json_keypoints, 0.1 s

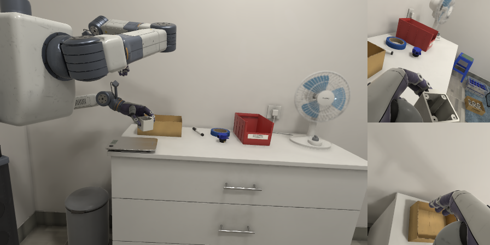R 518 55 322, 0 0 -100, 100 0 0, 96, tips 15 -12 123, 21 106 124, 4 106 125, -13 107 122, -28 104 102. L 436 -183 129, -38 -77 -52, -88 47 -6, 52, tips 15 -13 124, 23 -80 125, 7 -78 125, -10 -43 56, -22 -41 51. Camera -388 -686 371, 90 35 -24, 38 -92 6
{"right": {"points": [518.3, 55.0, 441.8, 460.0, 54.7, 321.9, 576.0, 54.8, 321.7], "thumb": [14.9, -12.0, 123.1], "index": [21.1, 105.6, 124.2], "middle": [3.9, 106.3, 125.3], "ring": [-12.5, 106.7, 121.6], "little": [-28.1, 104.4, 102.2]}, "left": {"points": [481.0, -90.8, 190.8, 404.1, -165.9, 126.5, 466.9, -199.9, 130.9], "thumb": [15.4, -12.6, 124.4], "index": [23.4, -80.2, 125.5], "middle": [6.8, -78.1, 125.3], "ring": [-9.9, -43.1, 56.0], "little": [-21.9, -41.5, 50.8]}}

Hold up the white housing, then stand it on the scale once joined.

{"right": {"points": [510.7, 101.6, 441.9, 452.8, 96.3, 321.9, 568.4, 106.9, 321.9]}, "left": {"points": [487.1, -46.8, 190.8, 424.2, -131.5, 127.0, 476.3, -153.8, 130.5], "thumb": [16.3, -30.2, 122.4], "index": [23.2, -69.0, 124.3], "middle": [5.6, -70.3, 123.4], "ring": [-10.0, -43.3, 56.0], "little": [-21.3, -41.7, 51.5]}}
